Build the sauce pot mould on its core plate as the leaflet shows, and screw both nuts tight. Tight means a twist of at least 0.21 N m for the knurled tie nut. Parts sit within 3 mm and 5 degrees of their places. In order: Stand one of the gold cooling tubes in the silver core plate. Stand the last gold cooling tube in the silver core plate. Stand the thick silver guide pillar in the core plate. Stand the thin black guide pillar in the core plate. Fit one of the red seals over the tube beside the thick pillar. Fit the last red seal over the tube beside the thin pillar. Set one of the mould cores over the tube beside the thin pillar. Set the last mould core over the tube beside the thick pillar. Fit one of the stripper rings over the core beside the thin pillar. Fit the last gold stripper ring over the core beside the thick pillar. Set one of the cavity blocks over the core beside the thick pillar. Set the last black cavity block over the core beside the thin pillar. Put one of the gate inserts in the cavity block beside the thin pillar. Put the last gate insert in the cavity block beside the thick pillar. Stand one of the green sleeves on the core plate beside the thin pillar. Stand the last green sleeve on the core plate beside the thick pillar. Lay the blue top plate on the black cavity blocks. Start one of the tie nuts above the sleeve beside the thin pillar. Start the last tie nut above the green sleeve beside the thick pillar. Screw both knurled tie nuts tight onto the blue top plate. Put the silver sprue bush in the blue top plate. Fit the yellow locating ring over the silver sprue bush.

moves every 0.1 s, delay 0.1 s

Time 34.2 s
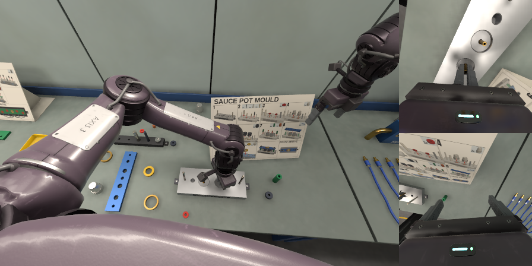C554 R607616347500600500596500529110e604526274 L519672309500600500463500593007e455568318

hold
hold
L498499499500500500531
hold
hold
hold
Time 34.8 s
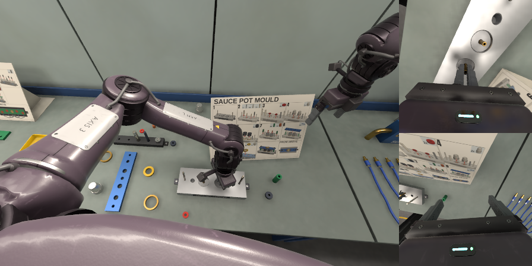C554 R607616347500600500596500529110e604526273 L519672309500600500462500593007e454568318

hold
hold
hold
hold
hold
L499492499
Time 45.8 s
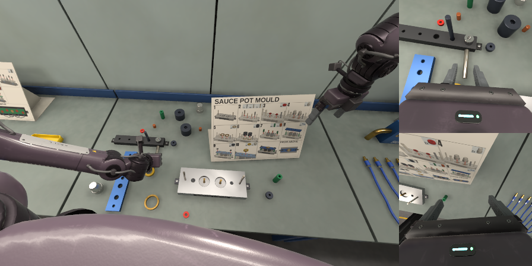C554 R607615347500600500596500529110e604526274 L446670339499577564600500502038e386563289

L500504498e502507500
L500502498e500506498
Le500503499
hold
hold
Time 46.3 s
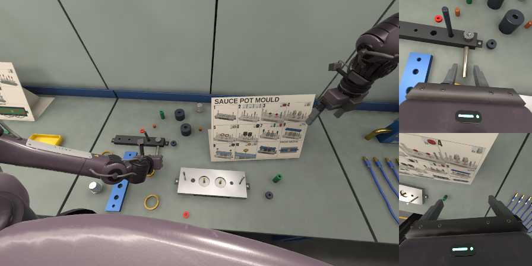C554 R607615347500600500596500529110e604526274 L446673339499577564600500501038e386566289

hold
hold
L500505499
L500510500e505509503
L500511500e504511501
L500509499e503509500
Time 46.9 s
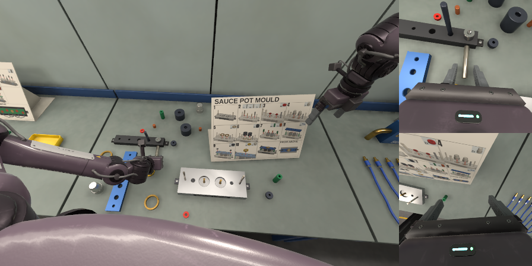C554 R607615347500600500596500529110e604526274 L446676339499576564600500501038e386568289

L500505499e502507499
L500502499e501505499
L500501498e500505498
Le499504497
hold
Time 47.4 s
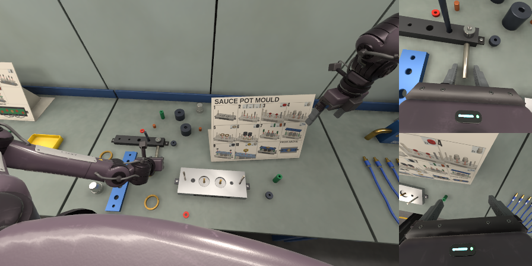C554 R607616347500600500596500529110e604526274 L447679339499577564600500501038e387571288

hold
hold
L500500499500500500468
hold
hold
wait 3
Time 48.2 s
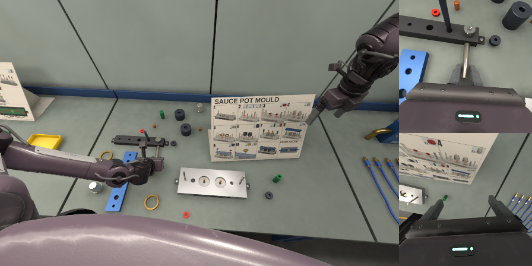C554 R607616347500600500596500529110e604526274 L447679339499577564600500501016e386572288

hold
hold
L500496498
L500491497
L501483497500499499500
L503474496499498498500
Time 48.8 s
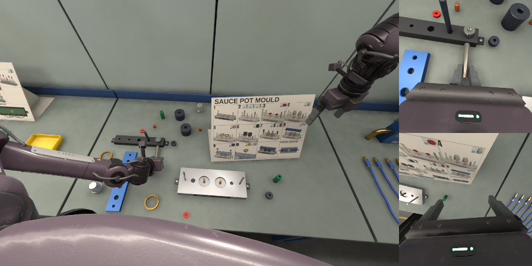C554 R607616347500600500596500529110e604526274 L447676338499577564600500501015e386571287

L505471496495495495500
L508473496490491491500
L509476496487488488500
L509479495485486487500
L510481495485485486500
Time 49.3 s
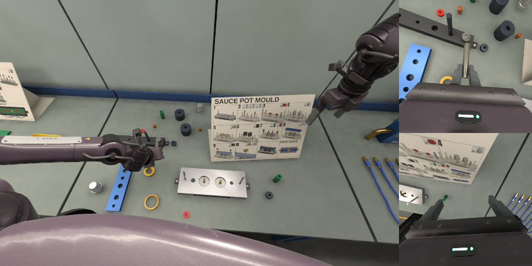C554 R607616347500600500596500529110e604526274 L451662337504586551597485518015e381564282

L512482495485485486500
L513484494484486486500
L513484494484486486500
L514485494484485486500
L516486494485485486500
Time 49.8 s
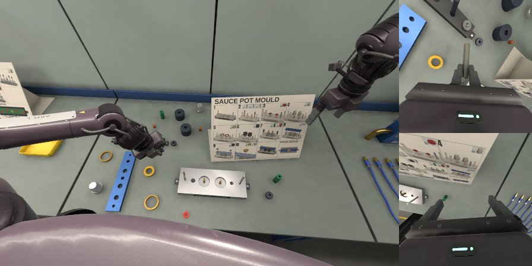C554 R607616347500600500596500529110e604526274 L457653334518595527581470550015e381562284

L516487494485486486500
L517487493485486486500
L517487493485486485500
L517488493485486485500
L518488492485486486500e501498502
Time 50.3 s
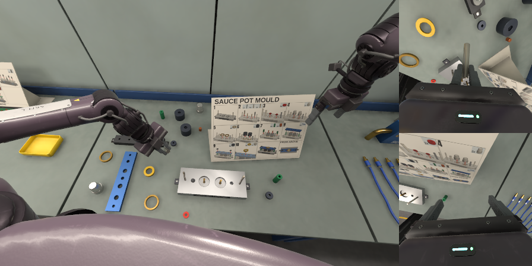C554 R607616347500600500596500529110e604526273 L467647331540591507554470578015e381561284

L519488491485486486500
L519488491486486486500
L520490489485486486500
L522490487485486485500
L524491485485486485500
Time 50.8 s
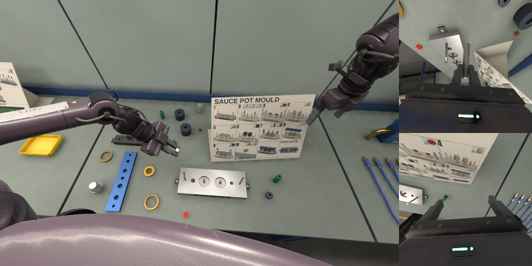C554 R607615347500600500596500529110e604526273 L478641327563577497523485596015e380561282

L525497479487488488500
L526507471492492492500
L523516468496495495500
L513522474
L504524484
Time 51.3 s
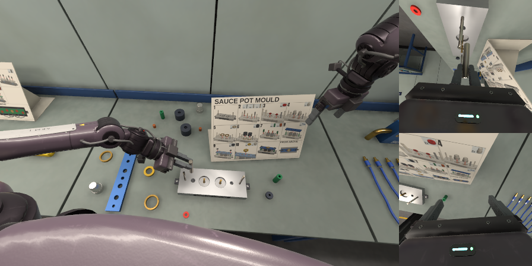C554 R607615347500600500596500529110e604526274 L491645314576565496505500600015e380565280

L500520492
L499514497500500500500
L500508498
L500503499
L500501499
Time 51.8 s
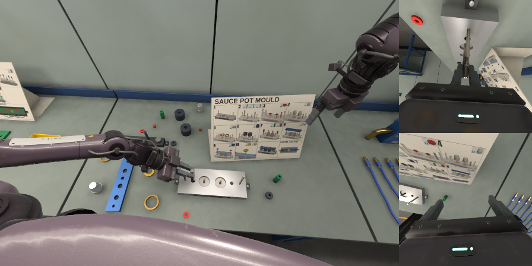C554 R607616347500600500596500529110e604526274 L492653311576564496505500600015e381569281

hold
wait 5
L499499500
hold
L500499499
hold
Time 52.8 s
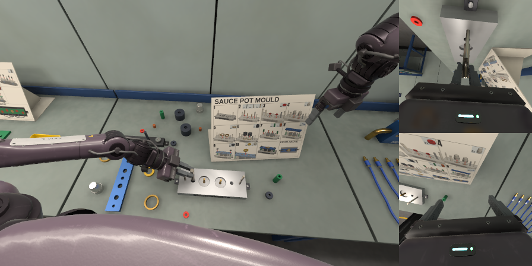C554 R607616347500600500596500529110e604526274 L491654311576565496505500600015e382569281

hold
L499500499
L499502499
L499504499
L500504499
L500504499
L500505499
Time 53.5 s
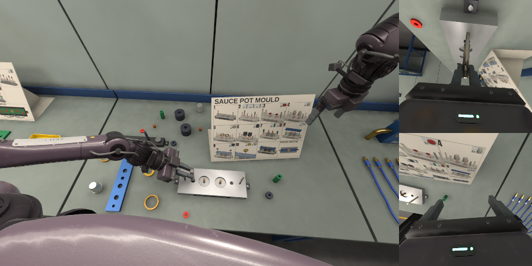C554 R607616347500600500596500529110e604526274 L491655311576564496505500600015e382570281

L500505499
L500504499
L500504499
L499505499
L499505500
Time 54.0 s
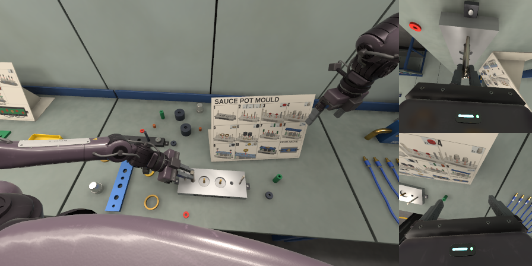C554 R607615347500600500596500529110e604526274 L491658311576564496505500600015e383572282

L499504500
L499504500
L499505499
L499505499
L499505500
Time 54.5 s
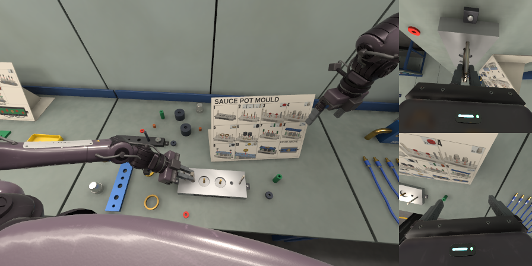C554 R607616347500600500596500529110e604526274 L491661311577564496505500600015e383573283

L499504500
L499503500e503499505
hold
hold
L499500500500500500519
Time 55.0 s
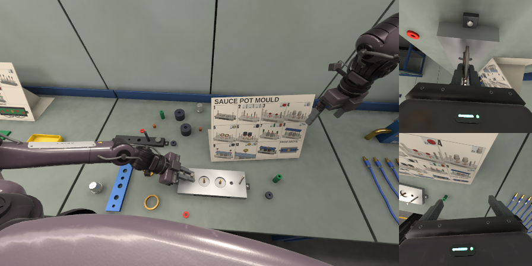C554 R607616347500600500596500529110e604526274 L491664311577564496505500600015e384574284

hold
hold
hold
hold
hold
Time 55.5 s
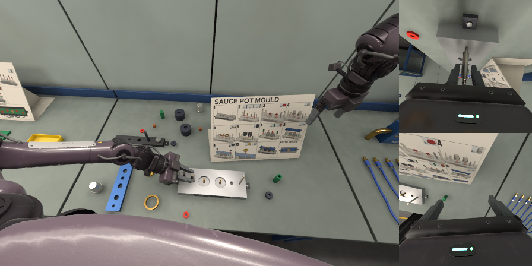C554 R607616347500600500596500529110e604526274 L491664312577564496505500600034e384574284

hold
L500492498
L500482498
L500471499
L499463499500500501500
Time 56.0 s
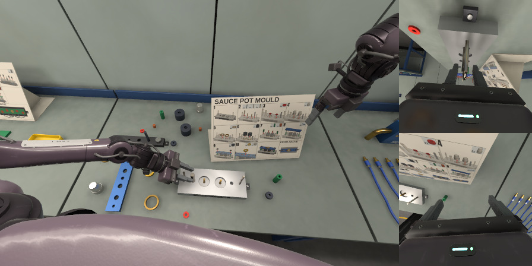C554 R607616347500600500596500529110e604526274 L491658311577564496505500600034e383572283

L489462507501502507500
L476466516502504515500
L467471524502505519500
L462476528502505520500
L459483531502505521500
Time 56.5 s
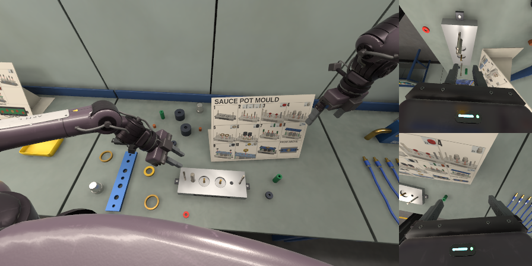C554 R607616347500600500596500529110e604526274 L480640320560580494511499599034e380562281

L458488532503505521500
L458496534503505520500
L458504536503505520500e519495527
L460511537504505520500e521489528
L462515538505505520500e524485530
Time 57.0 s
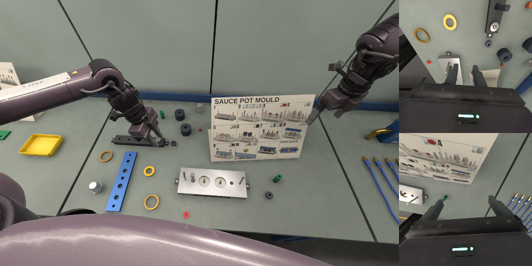C554 R607615347500600500596500529110e604526274 L456637338525597495520500598034e385558290

L463519537505505518500e524486527
L464521537504505515500e524492523
L469520532503505509500
L476519525502504504500
L484516516501503501500
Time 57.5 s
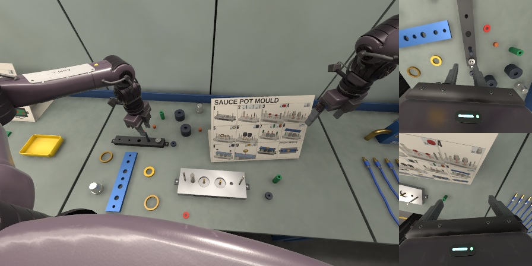C554 R607617347500600500596500529110e604526273 L437649357501600500529500596034e395554301

L492513508
L497509503
L499505499
hold
hold
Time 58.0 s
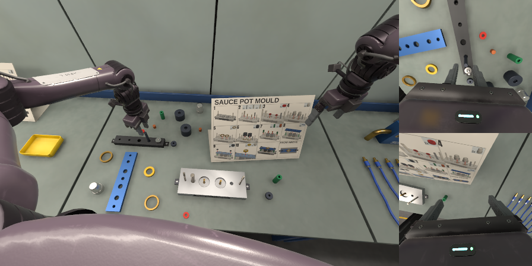C554 R607616347500600500596500529110e605526273 L434654361500600500531500595034e397556303

hold
L500505500
L500512500
L500517498
L500518498
L500514499
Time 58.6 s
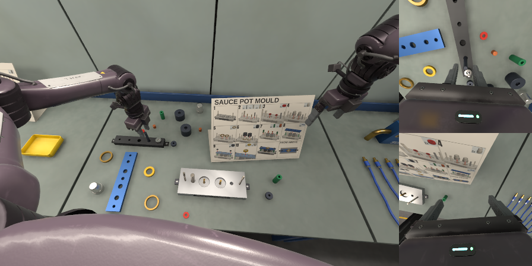C554 R607616347500600500596500529110e605526273 L434659361500600500531500595034e399558304

L501510499
L501505499
L500502498
hold
L500500498
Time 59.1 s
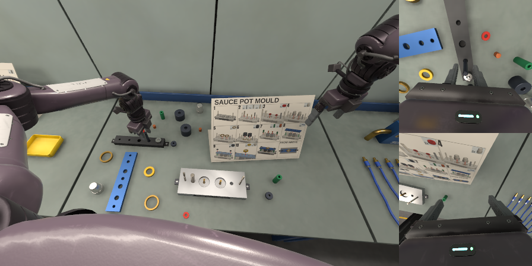C554 R607616347500600500596500529110e605526273 L434665361500600500531500595034e400561304

hold
hold
hold
L500499499500500500466
hold
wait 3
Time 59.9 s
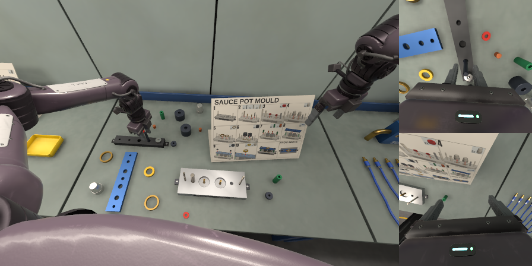C554 R607616347500600500596500529110e605526273 L434665361500600500531500595034e400561304

hold
hold
hold
L500494499
L500485499
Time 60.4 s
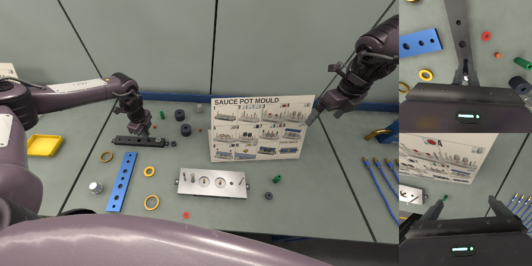C554 R607616347500600500596500529110e605526273 L434665361500600500531500595011e400561304

L505477496
L514471490500501500500
L523468484
L530467480500502501500e504487505
L534470476e507483507
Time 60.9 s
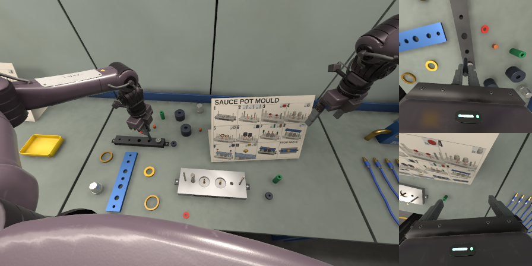C554 R607616347500600500596500529110e605526273 L440653358500600501532499595011e397556303

L537473474499502500500e511479508
L539477473e517475511
L540482472499502500500e520477512
L541487472e522486513
L542492472500501500500e526488514
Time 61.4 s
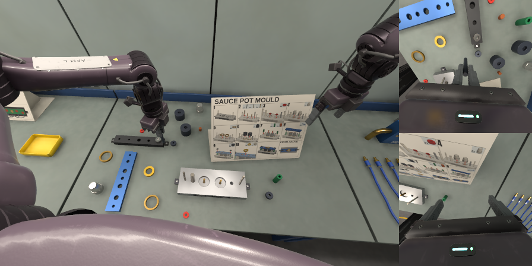C554 R607615347500600500596500529110e604526273 L461638344500600500535500594011e403543307

L543496472500502500500e530491515
L543499473e532496515
L544502473500502499500
L544505474500502499500
L544507475500502500500
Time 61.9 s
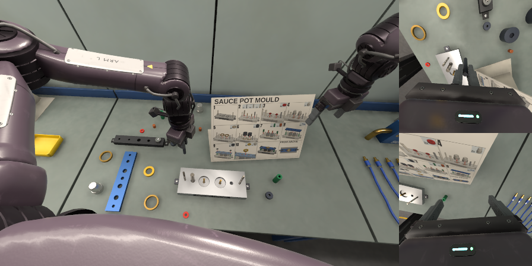C554 R607616347500600500596500529110e604526273 L485637330500600500538500592011e419540315

L544508476500502500500
L543510477
L543512478500501499500e546509504
L543513478500502499500
L543513479500502499500
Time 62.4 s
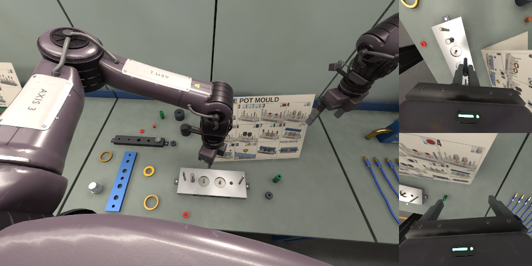C554 R607616347500600500596500529110e604526273 L510643318499600500541500591011e443545320

L539514481500502500500
L532513484
L522513489
L510513495
L501512498
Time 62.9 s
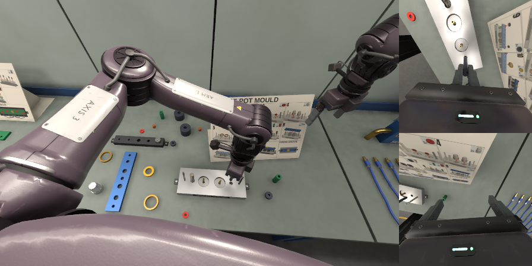C554 R607616347500600500596500529110e603526273 L530651309499600500543501590011e463552318

L498508499
L499504499
L499502499
L499501499
hold
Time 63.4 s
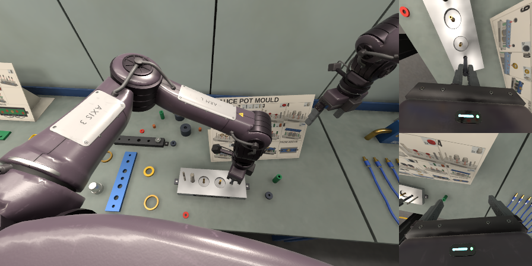C554 R607616347500600500596500529110e604526273 L531655309500600500543500590011e465555317

hold
hold
hold
hold
L498499499
hold
L498499499
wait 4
L499501499
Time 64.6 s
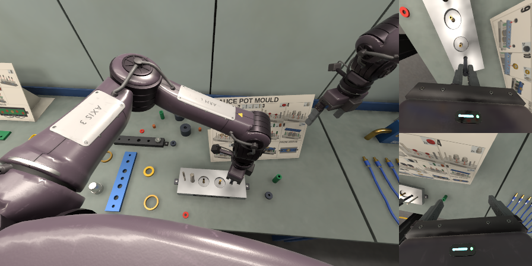C554 R607616347500600500596500529110e604526273 L531656309500600500543500590011e465555317

L499503499
L498504499
L498504499
L499505499
L499505499
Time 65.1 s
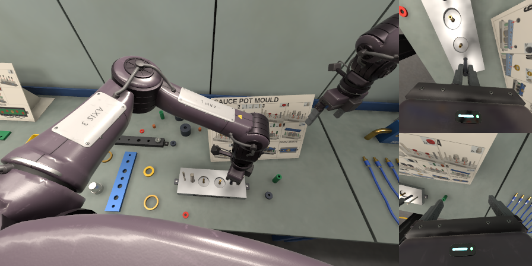C554 R607616347500600500596500529110e604526273 L531658309499600500543500590011e465557317

L499504499
L498504499
L498504499e504500499
L499504500
L499504500
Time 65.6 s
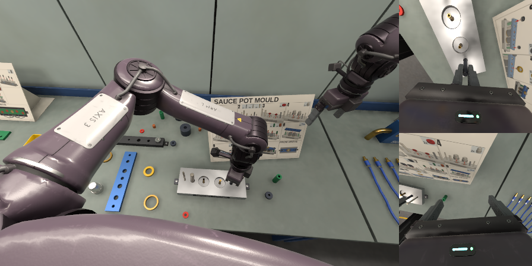C554 R607616347500600500596500529110e604526273 L531661309500600500543500590011e466557317

L498505499
L498505499
L498504499
L499504499
L499505499
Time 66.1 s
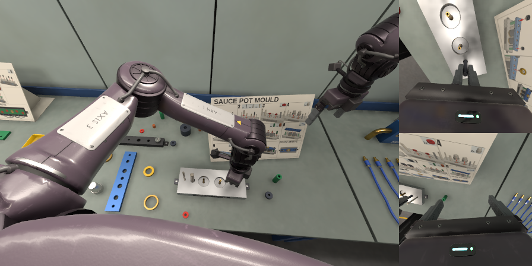C554 R607616347500600500596500529110e604526273 L531664309500600500543500590011e466559317

L499504499
L499499499
hold
hold
hold
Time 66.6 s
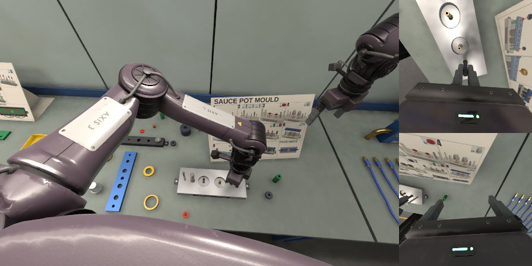C554 R607616347500600500596500529110e604526274 L531664309499600500543500590011e467560316

hold
L498499499
L498499499500500500535
hold
hold
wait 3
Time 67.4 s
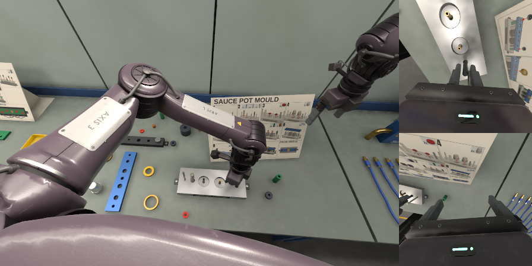C554 R607616347500600500596500529110e604526273 L531664309499600500543500590029e467560316

hold
hold
hold
L499492500
L498482499501501499500
L492474495
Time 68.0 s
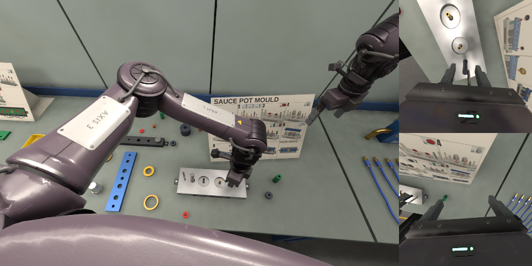C554 R607616347500600500596500529110e604526273 L531662309500600500543500590046e466559316

L484469488500501500500
L471473481500502500500
L460481474500503500500
L455491471499503500500e468493505
L453501471499503500500e470498503
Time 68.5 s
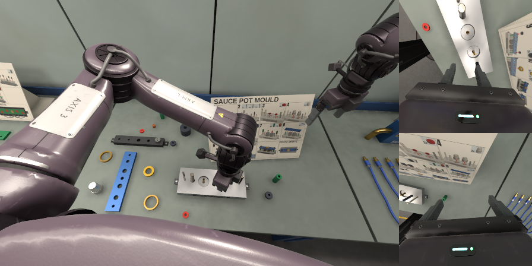C554 R607616347500600500596500529110e604526273 L517649299501600501547499588046e454552320

L454511472500503501500
L456519473500504501500
L459524474500504500500
L461529475500503500500
L468530480500503500500
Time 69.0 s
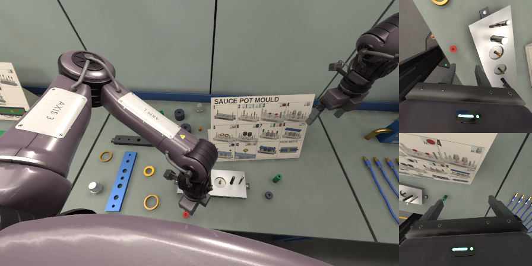C554 R607616347500600500596500529110e604526274 L493658284500600501553499585046e439555320

L477529485
L486524491500501500500e495513497
L494518496
L499511499
L500505500
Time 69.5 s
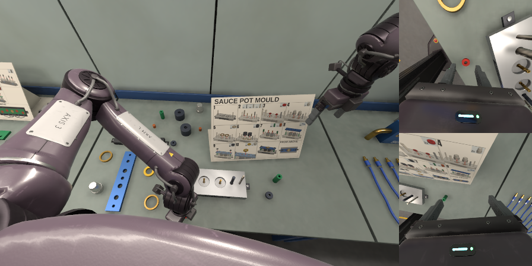C554 R607616347500600500596500529110e604526274 L485672279500600501555499584046e434565318

L499501499
hold
hold
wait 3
L500500500
hold
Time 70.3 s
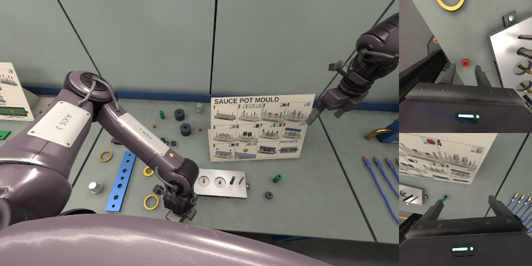C554 R607616347500600500596500529110e604526274 L485672279500600500555500584046e434566318

hold
L499508499
L499515499
L499515500
L499511499500501500500e496510497
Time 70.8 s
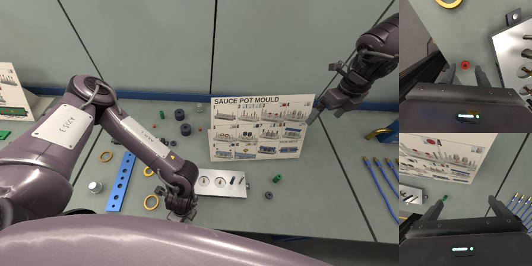C554 R607616347500600500596500529110e604526274 L485677279500600500555500584046e435568318

L499507499e493511496
L499504499e493508497
L499502499e495504498
hold
hold
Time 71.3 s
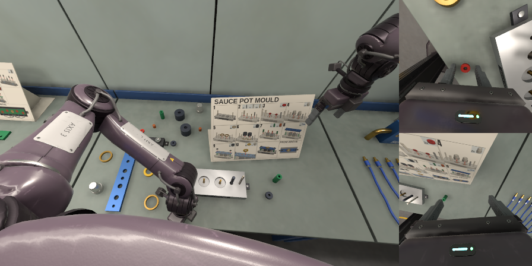C554 R607616347500600500596500529110e604526274 L485680279500600500556500583046e432573316

hold
L500500499500500500475
hold
hold
hold
hold
